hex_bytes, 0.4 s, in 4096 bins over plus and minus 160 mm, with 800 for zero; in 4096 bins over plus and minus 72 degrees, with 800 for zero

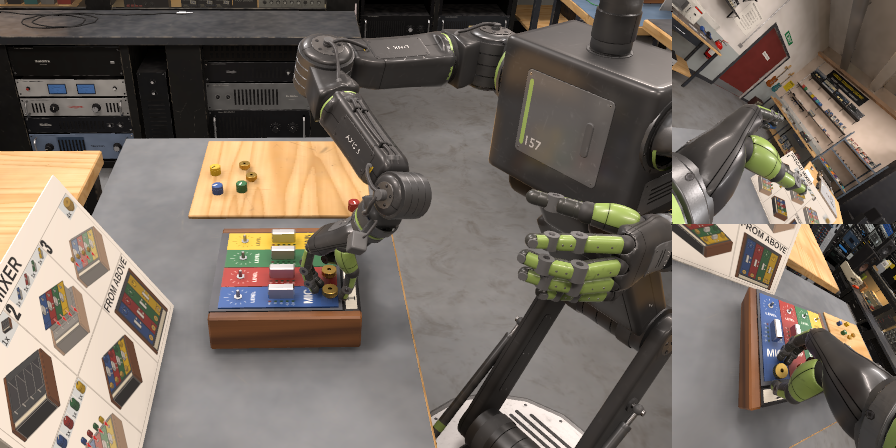R 3 692 855, 1 100 0, -88 1 47, 32, tips 15 23 124, 24 70 125, 7 70 125, -10 41 61, -22 40 55. L 202 363 556, -96 -9 28, 26 13 96, 96, tips 15 12 123, 21 -106 124, 4 -106 125, -13 -107 122, -28 -104 102. Base. Camera 782, 1 55 83, 100 -2 0

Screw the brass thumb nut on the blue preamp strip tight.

80C80080180E7FB437AAD8008008008008008008008008008017F88208067FE8257FF7FD7FB800800800000800800800800800800800800800800800800800800800800800800
